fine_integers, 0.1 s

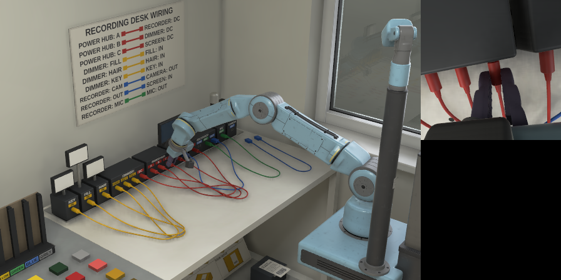R 815 95 50, 43 -1 -90, -2 -100 0, 12. Base. Camera -686 1741 1155, 57 -71 -41, -78 -62 1
81485,9470,4952,30608,-363,7006,1185,0,0,0

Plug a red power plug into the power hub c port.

82411,9498,4941,30573,-281,7185,0,5,-9,-2
